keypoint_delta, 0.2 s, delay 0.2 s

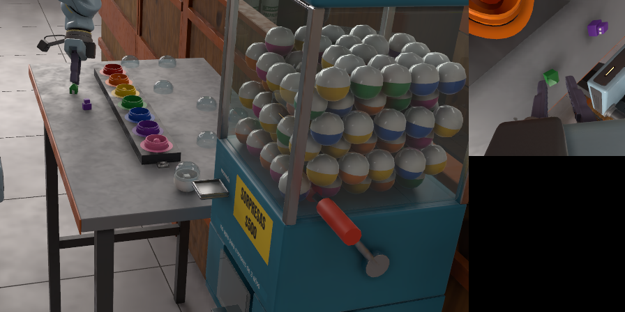R -344 675 1781, 1 86 -51, 2 -51 -86, 27. Base. Camera 703, 3 43 90, 100 -8 0

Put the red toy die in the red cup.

R499510502502495486502489489 B500500500
